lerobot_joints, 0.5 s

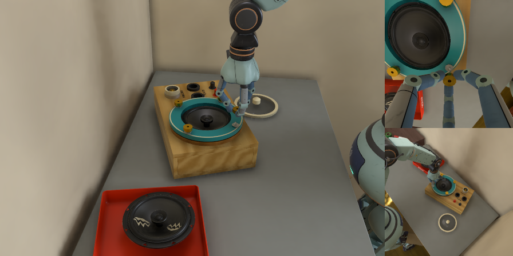R joints -12 19 112 -1 45 -164, 437 95 173, 0 0 -100, -100 5 0, 19, tips 0 -17 146, 15 9 146, -15 8 146. Torso joints 318. Base. Camera 318 918 688, 23 -78 -58, -96 -28 1
{"j1.pos": -12.3, "j2.pos": 19.5, "j3.pos": 111.7, "j4.pos": -1.3, "j5.pos": 44.5, "j6.pos": -164.2, "grip.pos": 13, "thumb_x.pos": 0.0, "thumb_y.pos": -16.5, "thumb_z.pos": 146.4, "index_x.pos": 15.4, "index_y.pos": 9.1, "index_z.pos": 146.2, "middle_x.pos": -15.2, "middle_y.pos": 8.4, "middle_z.pos": 146.0, "t1.pos": 317.9, "forward.pos": 0.0, "left.pos": 0.0, "turn_left.pos": 0.0}

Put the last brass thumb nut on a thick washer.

{"j1.pos": -12.2, "j2.pos": 22.2, "j3.pos": 112.7, "j4.pos": -1.4, "j5.pos": 40.8, "j6.pos": -167.8, "grip.pos": 3, "thumb_x.pos": 0.0, "thumb_y.pos": -7.0, "thumb_z.pos": 142.0, "index_x.pos": 3.4, "index_y.pos": 2.1, "index_z.pos": 140.2, "middle_x.pos": -3.2, "middle_y.pos": 3.4, "middle_z.pos": 140.0, "t1.pos": 317.9, "forward.pos": 0.0, "left.pos": -0.1, "turn_left.pos": 0.0}
